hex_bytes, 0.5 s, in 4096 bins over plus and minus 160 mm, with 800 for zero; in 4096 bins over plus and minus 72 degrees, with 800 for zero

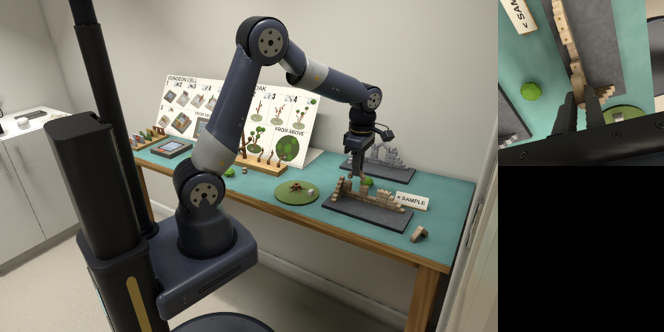R 291 485 873, -1 100 1, -62 0 -78, 13. Base. Camera 598, -3 46 89, 100 7 0

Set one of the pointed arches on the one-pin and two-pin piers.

7F7807836800800800FFB800800800
